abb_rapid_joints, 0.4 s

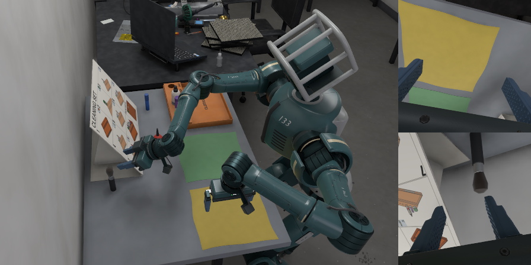R joints 99 -4 -100 64 -134 89 88, 650 0 145, 75 -37 -55, 36 92 -12, 55. L joints 141 69 -120 116 -59 91 -44, 361 278 186, 0 -20 -98, 100 1 0, 110. Torso joints 267. Base. Camera 594 963 1107, -15 -73 -67, -98 19 2
T_ROB_R: MoveAbsJ [98.7,-3.7,-100.3,63.9,-134.1,88.6,88.0], vmax, fine, tool0;
T_ROB_R: g_MoveTo 54.6;
T_ROB_L: MoveAbsJ [140.9,69.4,-119.8,116.3,-58.7,91.0,-44.4], vmax, fine, tool0;
T_ROB_L: g_MoveTo 110.0;
Set_torso [266.9];
Set_base [0.0,0.0,0.0];

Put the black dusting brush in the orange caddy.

T_ROB_R: MoveAbsJ [96.3,-8.2,-101.0,57.6,-138.1,86.8,95.4], vmax, fine, tool0;
T_ROB_L: MoveAbsJ [140.8,69.4,-119.8,116.3,-58.6,91.0,-44.5], vmax, fine, tool0;
Set_base [-0.1,0.0,0.0];
